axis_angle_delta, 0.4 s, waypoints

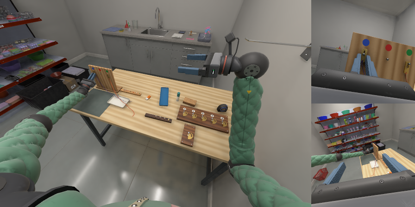R 601 -33 538, 30 94 -16, 95 -30 1, 110. L 1000 731 177, 90 -18 39, -20 -98 0, 15. Camera 144 18 753, 70 11 -71, 16 -99 0

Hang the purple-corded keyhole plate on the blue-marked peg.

right position: 0.0 0.0 0.0; rotation: 0.80 -0.60 0.07 0.1
left position: 0.2 0.0 -0.1; rotation: -0.04 0.18 0.98 0.1; gripper: 0.0
